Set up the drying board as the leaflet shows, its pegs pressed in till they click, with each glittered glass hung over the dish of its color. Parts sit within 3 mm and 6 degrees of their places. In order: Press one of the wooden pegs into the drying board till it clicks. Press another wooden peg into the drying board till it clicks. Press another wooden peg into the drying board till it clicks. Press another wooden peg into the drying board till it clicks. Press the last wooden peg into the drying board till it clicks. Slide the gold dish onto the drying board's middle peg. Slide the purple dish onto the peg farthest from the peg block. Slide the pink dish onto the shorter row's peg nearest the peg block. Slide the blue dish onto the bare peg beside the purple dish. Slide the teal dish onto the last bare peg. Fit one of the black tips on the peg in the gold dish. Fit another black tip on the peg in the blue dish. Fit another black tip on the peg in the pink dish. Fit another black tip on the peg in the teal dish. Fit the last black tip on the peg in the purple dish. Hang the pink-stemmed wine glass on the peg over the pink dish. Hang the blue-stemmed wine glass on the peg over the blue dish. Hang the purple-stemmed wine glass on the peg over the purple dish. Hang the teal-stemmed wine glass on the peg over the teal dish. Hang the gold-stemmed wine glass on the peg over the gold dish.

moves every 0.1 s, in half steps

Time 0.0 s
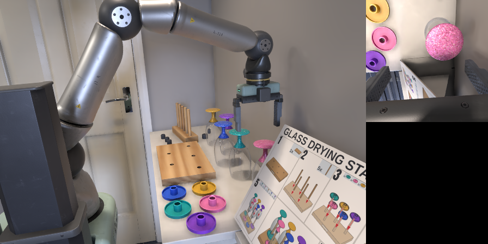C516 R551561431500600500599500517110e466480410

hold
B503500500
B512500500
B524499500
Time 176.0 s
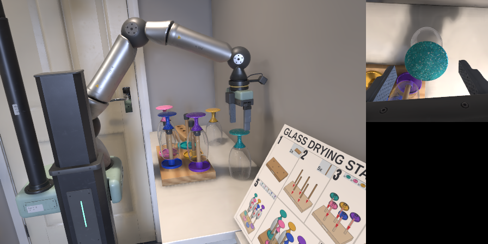C516 R546571470500600500528500404092e461485487

R500520500
R500532500
R498540500
R498538500
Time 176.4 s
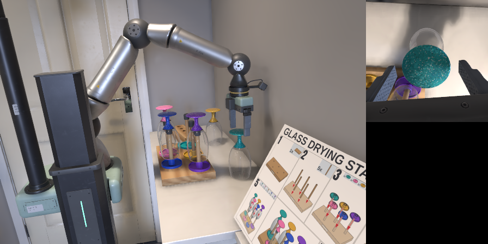C516 R546577470499600500528500404092e463486487

R500528500
R500516500
hold
hold
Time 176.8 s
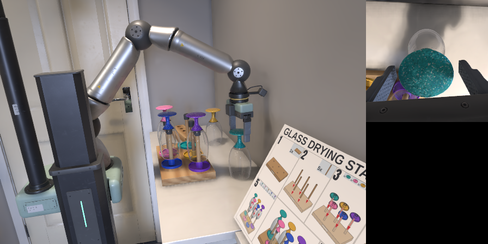C516 R546581470500600500528500404092e464487487

R500500500500500500473
hold
hold
hold
R500498500
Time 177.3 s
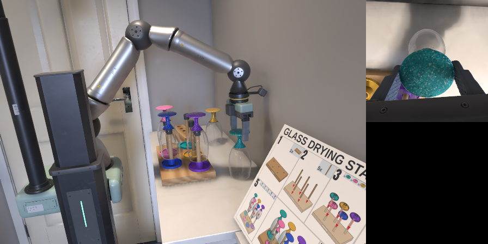C516 R546581470500600500528500404071e464487487

R500488500500500500492
R499472504
R498456524
R498446548
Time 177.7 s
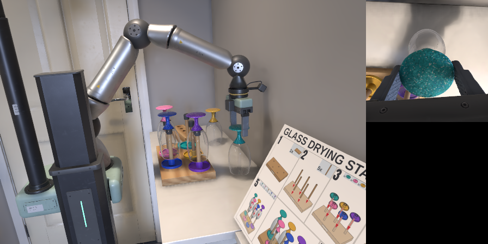C516 R545576472499600500527500404071e462486488

R497442568
R493444582
R484442587
R475442583
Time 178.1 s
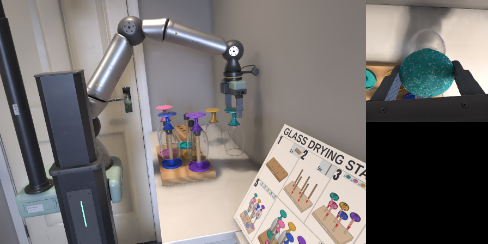C516 R544564489500600500528500404071e456482493

R466442576
R456442572
R447440566
R441440564
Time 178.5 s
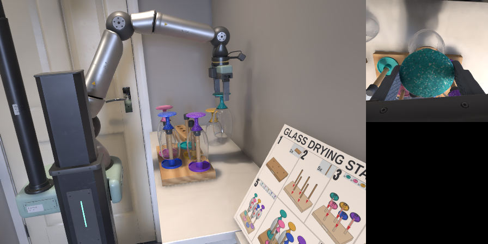C516 R534551506500600500527500404071e445477495

R438442559
R434442556
R435442554
R435444554
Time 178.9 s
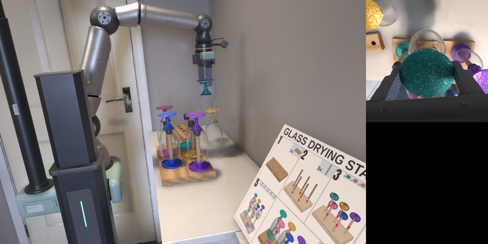C516 R520538518500600500527500404071e433472493

R432446556
R430448556
R437464553
R446484546
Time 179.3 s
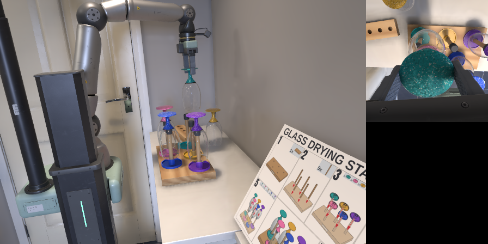C516 R505527530500600500527500404071e424469490

R463506531
R481522515
R495520505
R498506502
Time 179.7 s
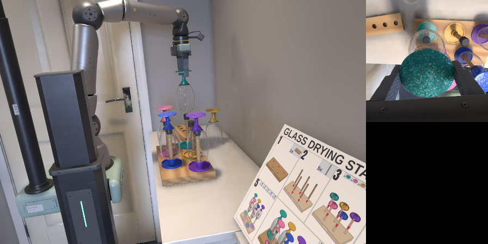C516 R500531535500600500527500404071e422469489

hold
R500498500
hold
R500512500
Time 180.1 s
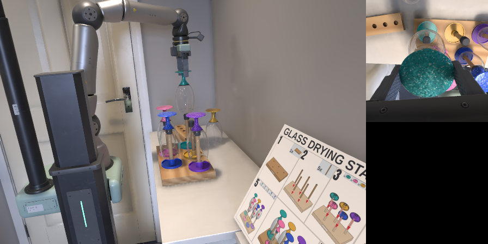C516 R499531535500600500527500404071e421469489

R500528500
R500548502
R500562502
R500570500
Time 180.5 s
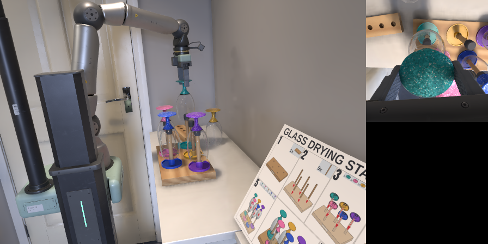C516 R500543535500600500528500404071e422469490

R500574500
R500574500
R500570500
R500556498
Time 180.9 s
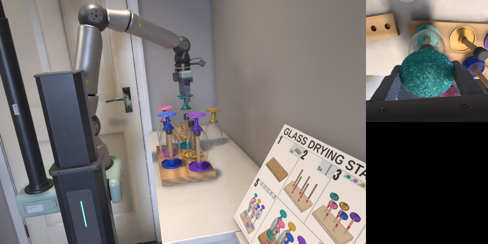C516 R500557535500600500527500404071e425470493

R500540500
R500526500
R498518500
R500508500
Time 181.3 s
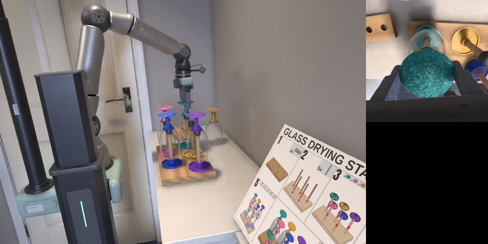C516 R500565535500600500528500404071e426471495

hold
hold
R500502500500500500520
hold
hold
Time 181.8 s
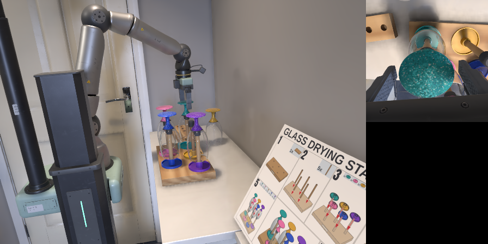C516 R500565535500600500528500404091e427471495

hold
R500494500
R500482500
R502466500
